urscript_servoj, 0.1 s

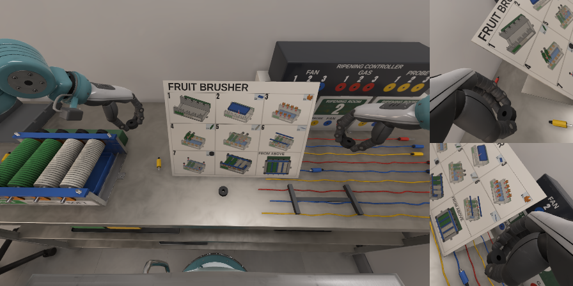R joints 69 93 -59 129 88 -55 9, 405 -339 1033, 0 0 -100, 88 48 0, 21, tips 16 27 124, 24 63 125, 5 64 125. L joints 75 65 -61 120 75 -68 20, 475 233 1030, 0 0 -100, -83 56 0, 21, tips 15 -29 124, 25 -65 125, 6 -64 125. Torso joints 309. Base. Head 0 52. Camera 143 -1 1358, 62 0 -78, 0 -100 0
servoj([1.2081, 1.6267, -1.0245, 2.2495, 1.5303, -0.9583, 0.1610]) # right
rq_move(198) # right
set_thumb([0.016, 0.027, 0.124]) # right
set_index([0.024, 0.063, 0.125]) # right
set_middle([0.005, 0.064, 0.125]) # right
servoj([1.3161, 1.1353, -1.0573, 2.1002, 1.3100, -1.1801, 0.3423]) # left
rq_move(200) # left
set_thumb([0.015, -0.029, 0.124]) # left
set_index([0.025, -0.065, 0.125]) # left
set_middle([0.006, -0.064, 0.125]) # left
set_torso([0.309])
set_base([0.000, 0.000, 0.0000])
set_head([-0.0015, 0.9009])

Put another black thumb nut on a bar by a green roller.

servoj([1.2105, 1.6224, -1.0215, 2.2556, 1.5234, -0.9654, 0.1723]) # right
rq_move(238) # right
set_thumb([0.018, 0.044, 0.119]) # right
set_index([0.022, 0.053, 0.122]) # right
set_middle([0.006, 0.057, 0.122]) # right
servoj([1.3140, 1.1422, -1.0549, 2.0986, 1.3171, -1.1753, 0.3342]) # left
rq_move(239) # left
set_thumb([0.018, -0.047, 0.119]) # left
set_index([0.023, -0.055, 0.122]) # left
set_middle([0.006, -0.056, 0.123]) # left
set_base([-0.002, 0.011, -0.0001])
